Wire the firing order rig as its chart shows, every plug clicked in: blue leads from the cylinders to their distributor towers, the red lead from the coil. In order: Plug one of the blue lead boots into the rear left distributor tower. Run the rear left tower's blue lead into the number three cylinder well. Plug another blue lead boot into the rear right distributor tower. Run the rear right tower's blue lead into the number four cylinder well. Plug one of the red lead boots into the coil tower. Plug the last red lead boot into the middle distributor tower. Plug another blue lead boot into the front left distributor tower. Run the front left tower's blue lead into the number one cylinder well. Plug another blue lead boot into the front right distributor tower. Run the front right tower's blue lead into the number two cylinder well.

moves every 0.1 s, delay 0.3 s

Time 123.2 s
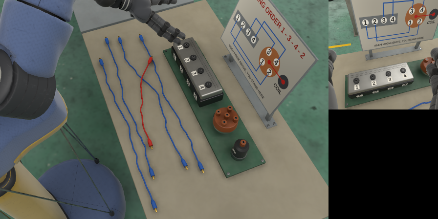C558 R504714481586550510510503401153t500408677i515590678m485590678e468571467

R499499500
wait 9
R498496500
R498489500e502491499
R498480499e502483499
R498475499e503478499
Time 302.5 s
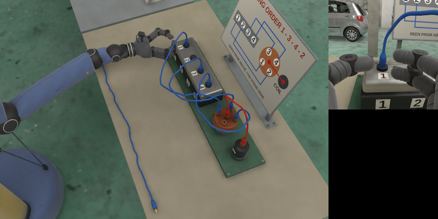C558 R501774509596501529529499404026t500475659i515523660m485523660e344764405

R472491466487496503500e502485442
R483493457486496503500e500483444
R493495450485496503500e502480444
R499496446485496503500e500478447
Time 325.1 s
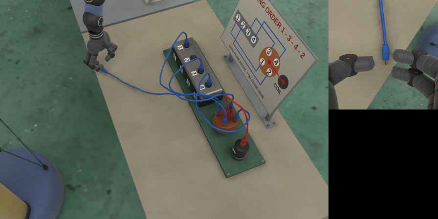C558 R425795496499600498431498428026t500475658i515523660m485523660e341669553

hold
hold
hold
R499498498
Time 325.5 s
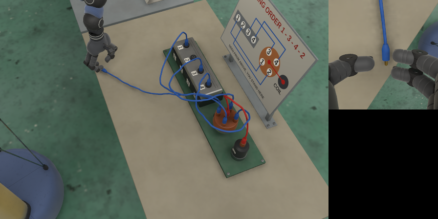C558 R425797496499600499431498428026t500475658i515523660m485523660e343670553

R499498497
hold
hold
R499499499t500501500
R499503498500498499500i500499500m500499500
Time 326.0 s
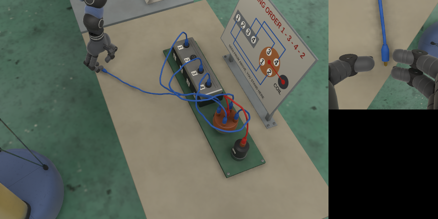C558 R425796495499600499431498428026t500475658i515523660m485523660e343670553

R499508497500495499500t500505498i500496499m500496499
R499514497500494500500t500502500i500499500m500499500
R499518496500494500500t500505498i500496499m500496499
R499518497500495499500t500499501i500501501m500500501
R499515498
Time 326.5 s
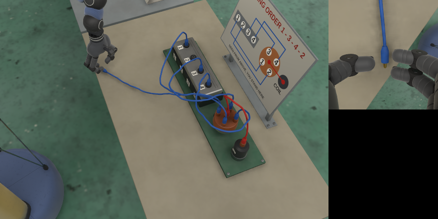C558 R425799495499600499433498425023t500477658i515521660m485522660e342672552

R499511499
R499506499500500500500i500501500
R498502499
hold
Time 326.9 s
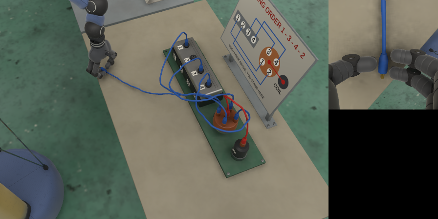C558 R425807494499600498438498421020t500478658i515520660m485521660e341679550

hold
Rt500505500i500496500m500495500
hold
Rt500504501i500496501
Rt500503501i500496501m500501501
